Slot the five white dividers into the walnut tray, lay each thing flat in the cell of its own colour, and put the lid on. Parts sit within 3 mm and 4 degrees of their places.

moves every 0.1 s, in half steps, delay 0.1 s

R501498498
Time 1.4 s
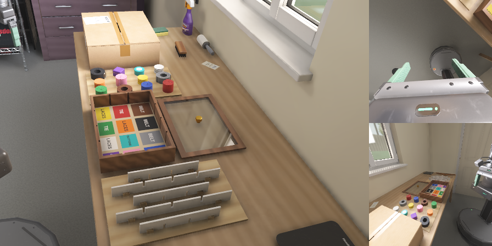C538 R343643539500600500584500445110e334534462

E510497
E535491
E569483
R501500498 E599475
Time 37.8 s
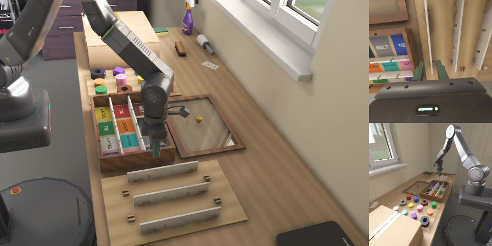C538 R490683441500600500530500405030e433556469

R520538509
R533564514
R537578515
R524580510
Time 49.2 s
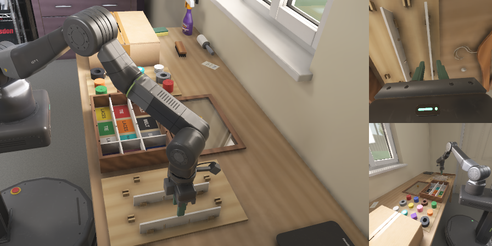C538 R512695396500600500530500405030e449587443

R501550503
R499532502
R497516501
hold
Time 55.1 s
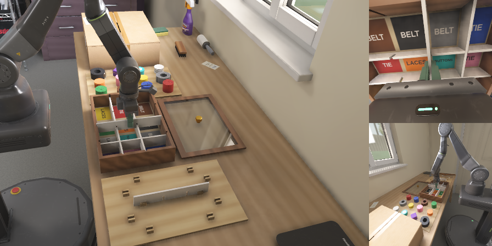C538 R463702495500600500530500405005e431555503

R498518499
R498512499
R498508499
R500508500
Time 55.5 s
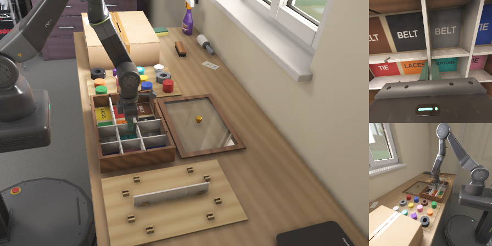C538 R462706495500600500530500405005e435559504

R500508500
hold
R498500499
hold
hold
R498500499500500500525
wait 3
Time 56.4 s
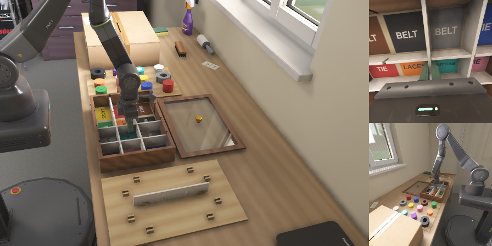C538 R463707495500600500530500405005e436560505

hold
hold
hold
hold
R498488499
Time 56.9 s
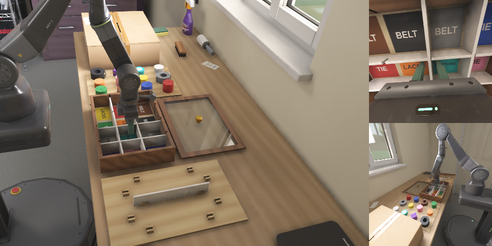C538 R463707495500600500530500405030e436560505

R498470499
R498446499
R498426499
R507416487500512500500
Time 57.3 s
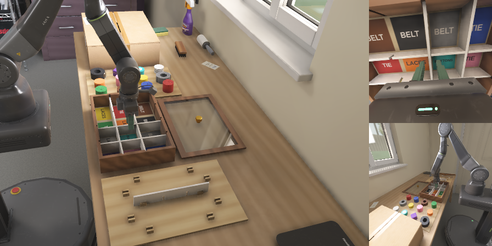C538 R463699495500600500530500405030e431555503

R525414466500532500500
R537432447500552500500
R542464441500568500500
R541490442500574500500
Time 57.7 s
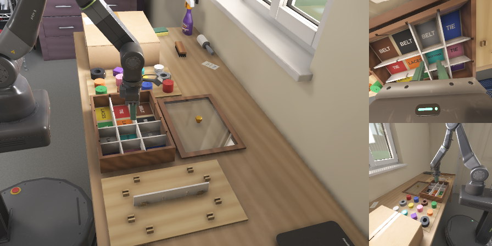C538 R468683487500600500502500400030e420546496

R539500448500576500500
R536500451498576499500
R534498452498576499500
R531498454500576500500
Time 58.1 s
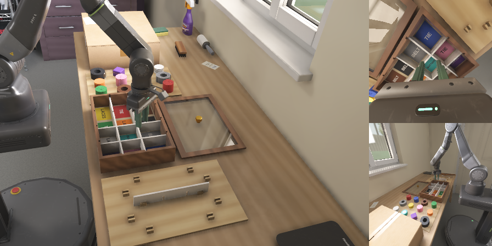C538 R477683476500600500447500415030e424548489

R534500452500576500500
R534498452500576500500
R534498452498576499500
R533498454498576499500
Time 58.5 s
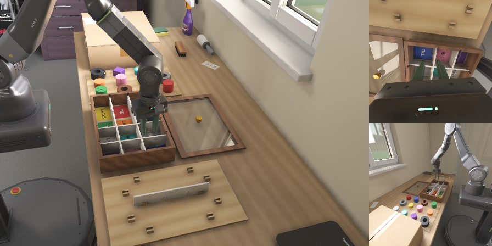C538 R484683465499600500410500457030e429551483

R533498454499576497500
R533500454501576498500
R534498452500576500500
R534498452500576500500
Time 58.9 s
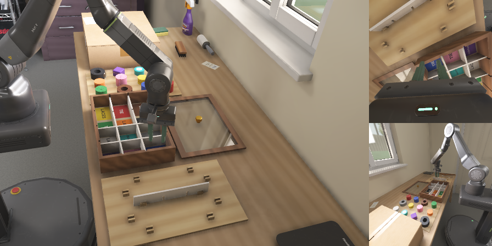C538 R492683455500600500401500513030e433555478

R533498454498576499500
R533498454498576499500
R535498453498576499500
R539498448501574498500
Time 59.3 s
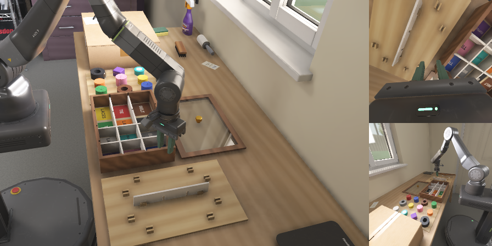C538 R499683444499600500424500565030e437559472

R543498439501572498500
R547498434498560499500
R549498432498542499500
R541498444500524500500
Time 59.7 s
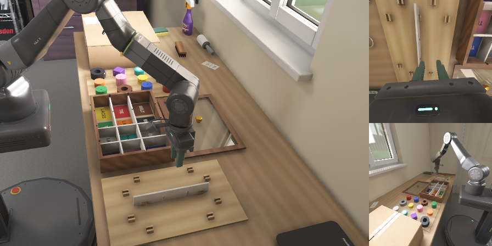C538 R509683431500600500463500593030e443566465

R529498459500510500500
R517498476
hold
hold
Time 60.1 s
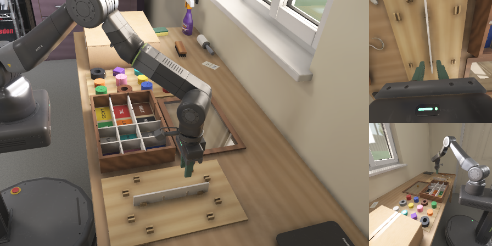C538 R515683422499600500470500595030e447573459

hold
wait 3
R497496503
hold
hold
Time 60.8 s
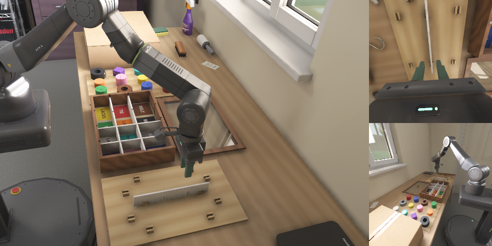C538 R515683423499600500470500595030e447573459

hold
R486516497
R473538493
R460564488
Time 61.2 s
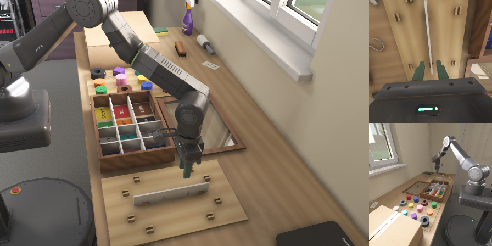C538 R513685422499600500470500595030e447573459

R458578487
R467580491
R482570496
R494552500
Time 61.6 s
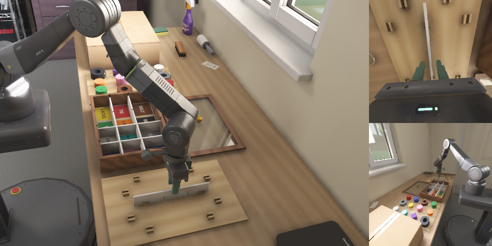C538 R506702420499600500470500595030e449578456

R498534499
R497516501
hold
R499498502
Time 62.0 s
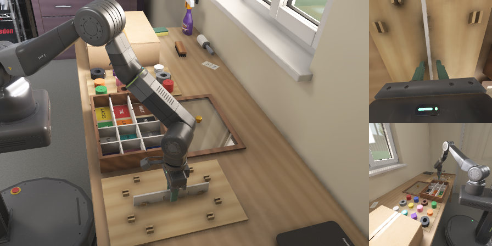C538 R506708420499600500470500595030e452583455

hold
R497498501501500498470
R497498501
hold
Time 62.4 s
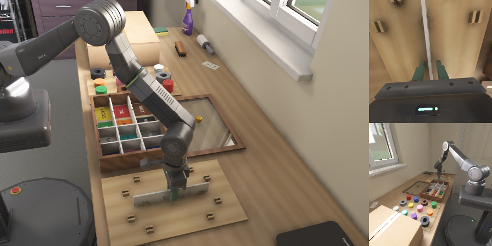C538 R506708420500600500470500595030e452583455

hold
hold
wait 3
R497496501
R497484501
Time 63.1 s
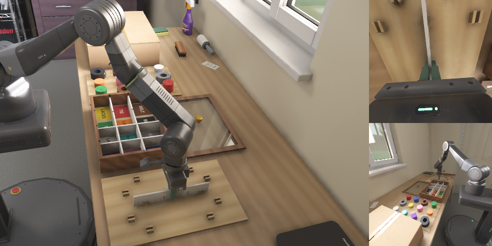C538 R506708420500600500470500595005e452583455

R497468501
R497448501
R497430503
R489412519500498500500
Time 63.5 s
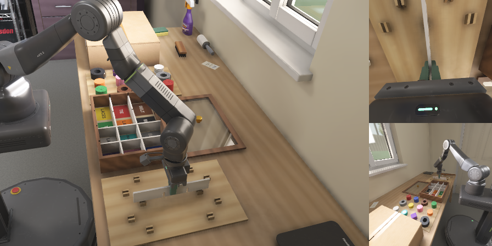C538 R506702420500600500470500595005e449579455

R477406541499490502500
R461434569499468502500
R450470588500446500500
R453492587500430500500
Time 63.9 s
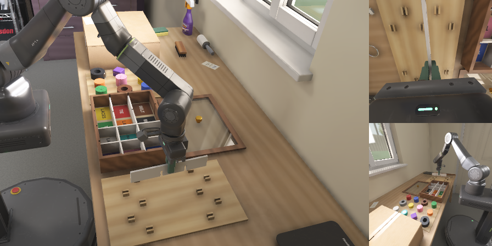C538 R501685428500600500460500591005e441565462

R459496575500424500500
R464500566500424500500
R466500562500424500500
R467498558500422500500
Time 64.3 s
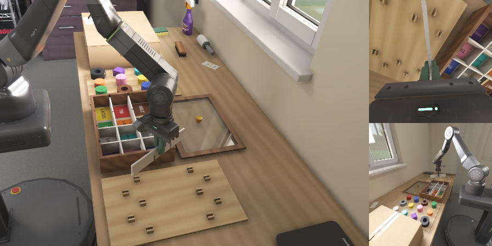C538 R493685445500600499418501557005e436558472

R467498558502422501500
R466498560502422501500
R466498560500422500500
R466498560500422500500
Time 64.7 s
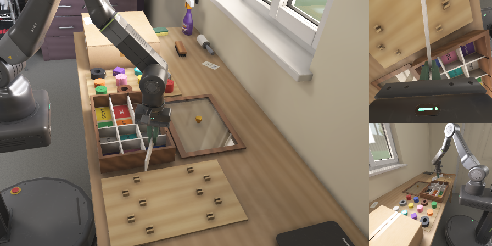C538 R486685458500600500400500502005e432554479

R466498560500422500500
R467498558500424500500
R467498558500424500500
R466500560499422502500
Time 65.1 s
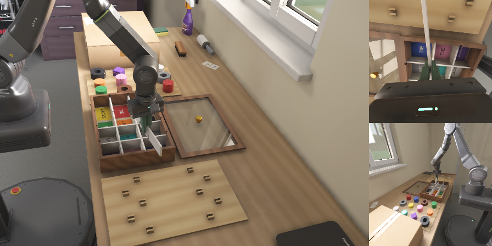C538 R480685471501600500416500446005e428550486

R466498560499422502500
R469498559500422500500
R467498558502422501500
R463498563502424501500
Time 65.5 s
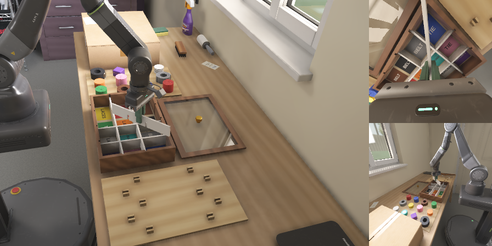C538 R473685484500600499460499409005e424548493

R460498571500424500500
R451500585500432500500
R447502598500444500500
R448506594500466500500
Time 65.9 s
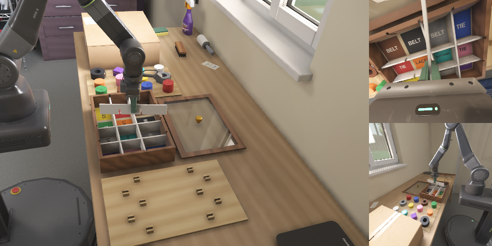C538 R465685500500600499514499401005e419546502

R455514580502486501500
R471522553
R484526526
R493518508
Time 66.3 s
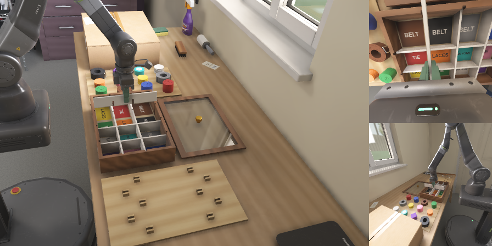C538 R456688517500600499530499405005e415546513

hold
hold
hold
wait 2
R501498498
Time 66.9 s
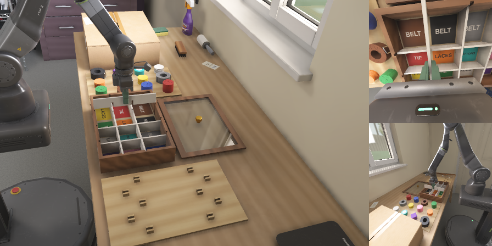C538 R455690519500600500530500404005e416548515

R501498496
hold
hold
hold
R498504499
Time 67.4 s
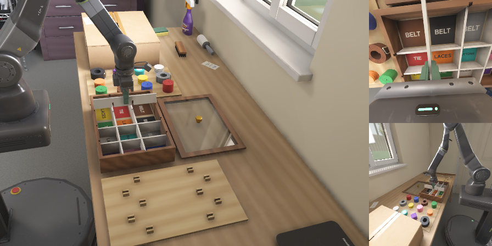C538 R456690518500600500529500404005e416548515

R498510499
R498512499
R496514499
R498516499
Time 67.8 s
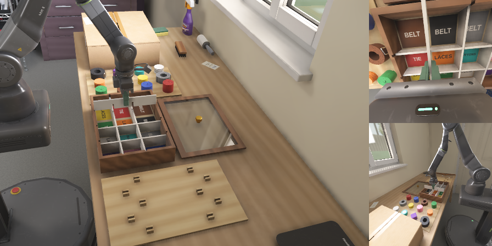C538 R456693518500600500529500404005e418549515

R498520499
R498528499
R498534499
R500534500
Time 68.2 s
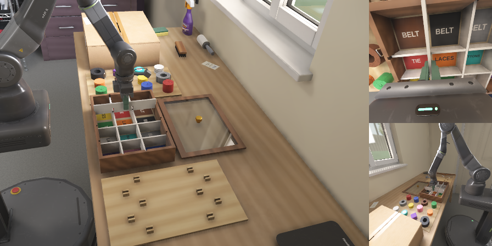C538 R456698518500600500530500404005e421552518

R500532500
R499526497
R499520497
R498512499
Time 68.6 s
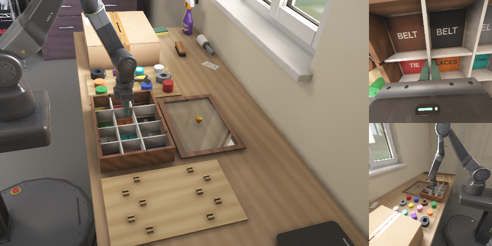C538 R456705518500600500530500405005e427558521

R498508499
R498508499
R499506497
R499504497
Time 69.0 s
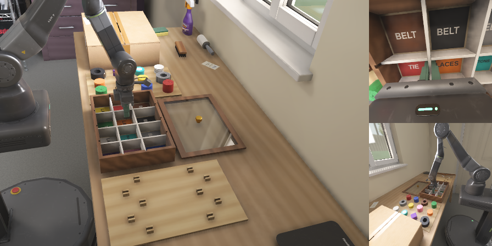C538 R456707518500600500530500404005e429560522

R498502499
hold
hold
R498498499
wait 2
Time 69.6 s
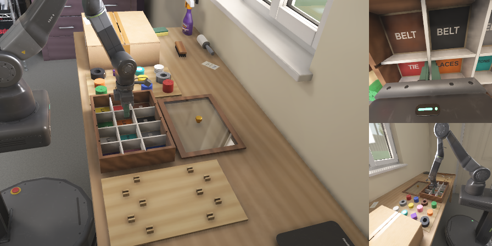C538 R456707518500600500529500404005e429560522

hold
R499500497500500500525
hold
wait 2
R498498499
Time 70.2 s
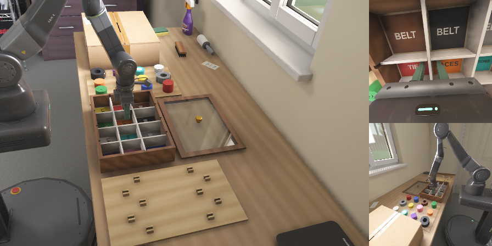C538 R456707518500600500530500404030e429560522

hold
R498492499
R498476499
R498456499
R498434499
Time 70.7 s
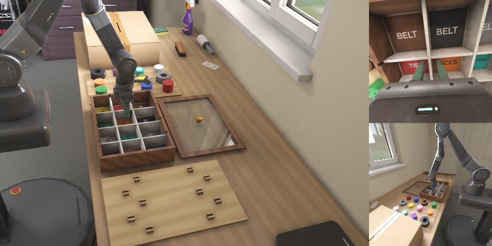C538 R455704518500600500529500404030e427558521

R495424513500506500500
R490430547500522500500
R484450581500540500500
R478480605500556500500
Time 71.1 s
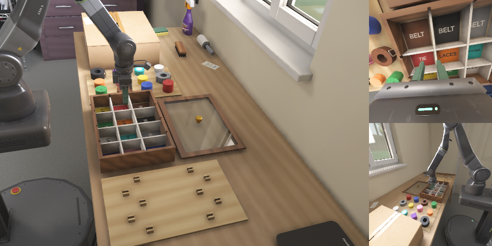C538 R454689525500600500519500402030e415548517

R477500613500564500500
R476508612500564500500
R478506605501558498500
R481506591502542501500
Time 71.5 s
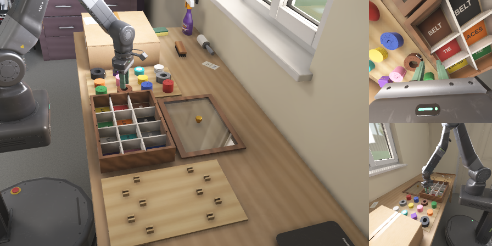C538 R450689549500600499473499404030e408549529

R485504573502524501500
R488504553
R491502533
R495500513
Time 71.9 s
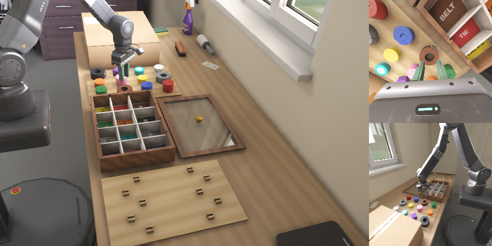C538 R447690564500600499459499409030e405553537

hold
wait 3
R499498497500500500540
R499498497500500500540
R499498497500500500540
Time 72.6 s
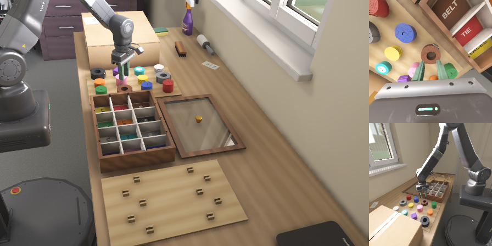C538 R447690565500600499459499409030e405553538

R499498497500500500540
R499498497500500500538
hold
hold
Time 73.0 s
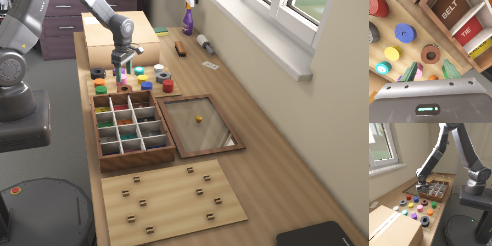C538 R447690565500600499459499409070e405553538

hold
hold
hold
R499508497
R499530496
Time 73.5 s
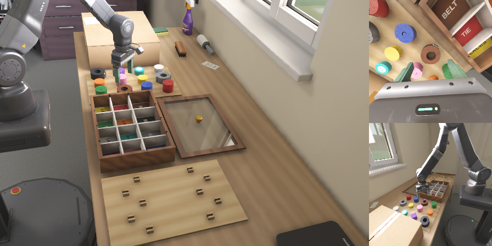C538 R447690565500600499459499409089e405553538

R499552496
R501566496
R501566498
R499550497
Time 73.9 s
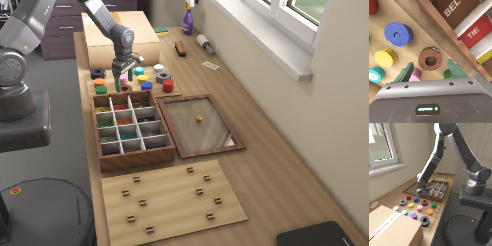C538 R447702565500600499459499409089e410559544

R499530497
R499512497
hold
hold
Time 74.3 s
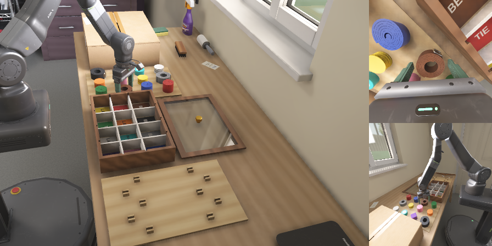C538 R447708565500600499459499409089e413565548

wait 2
R499498497503502499476
hold
R499498497500500500500
hold
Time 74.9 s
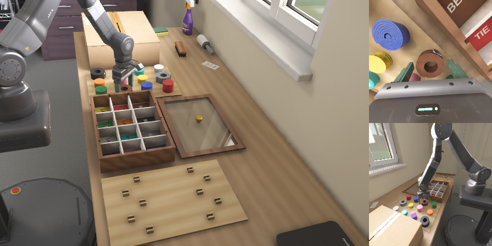C538 R447708564500600500458500409089e413565547

hold
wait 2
R499498497500500500494
R499492497
R499472497
